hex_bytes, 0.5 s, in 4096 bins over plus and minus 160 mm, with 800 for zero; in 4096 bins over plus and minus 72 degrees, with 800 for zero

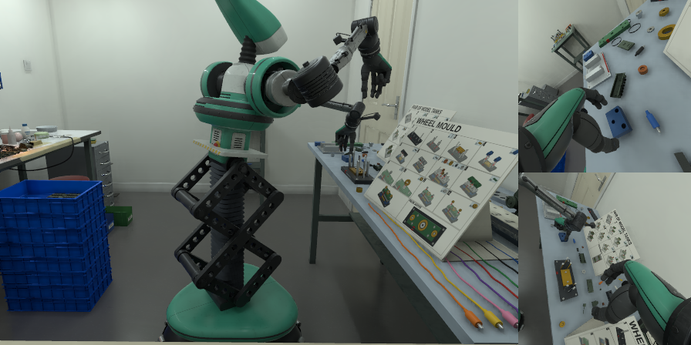R 371 39 1173, 0 100 0, 70 0 72, 55, tips 15 12 125, 23 81 125, 7 82 126, -10 40 66, -21 39 59. L 417 313 1577, -1 100 0, 15 0 -99, 70, tips 15 -4 124, 24 -89 125, 6 -90 125, -10 -40 66, -21 -39 59. Base. Camera 1164, 0 26 97, 100 -2 0

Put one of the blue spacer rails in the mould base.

8008008008008008006E68008008008008008008008008008008008008008008008087FA9447F880E7FF444800800800800800800800800800800800800800800800800800800
